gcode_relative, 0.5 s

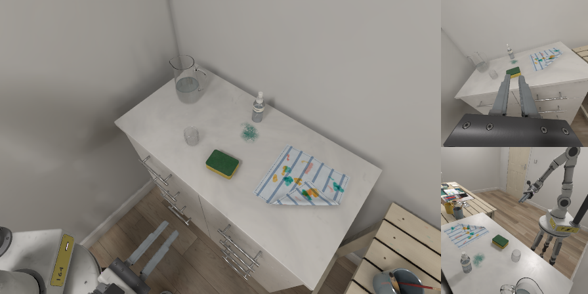R 409 100 209, 55 78 -29, 67 -63 -39, 18. Camera 525 -33 724, 1 54 -84, 100 -7 -3

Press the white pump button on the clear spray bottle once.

G91 G1 X54.5 Y97.6 Z-0.4 A-7.0 B-0.2 C-1.6 S0.0
